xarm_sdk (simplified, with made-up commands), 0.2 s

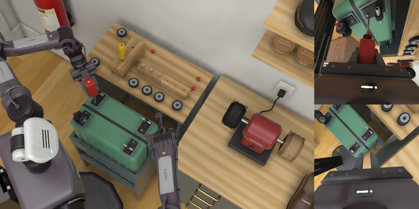R 476 -8 975, 2 43 -90, 98 -18 -7, 20. L 345 334 934, 1 -68 -73, 100 -2 3, 42. Base. Camera 188 -439 2448, 23 34 -91, 87 -49 3
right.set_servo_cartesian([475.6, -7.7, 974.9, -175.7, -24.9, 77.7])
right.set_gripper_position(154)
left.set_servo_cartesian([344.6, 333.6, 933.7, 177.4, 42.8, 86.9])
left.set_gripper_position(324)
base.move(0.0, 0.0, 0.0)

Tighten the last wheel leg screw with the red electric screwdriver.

right.set_servo_cartesian([476.1, -7.3, 974.6, -175.6, -24.9, 77.7])
left.set_servo_cartesian([345.0, 334.9, 930.0, 177.1, 41.8, 86.8])
left.set_gripper_position(246)
base.move(0.0, -0.1, 0.0)
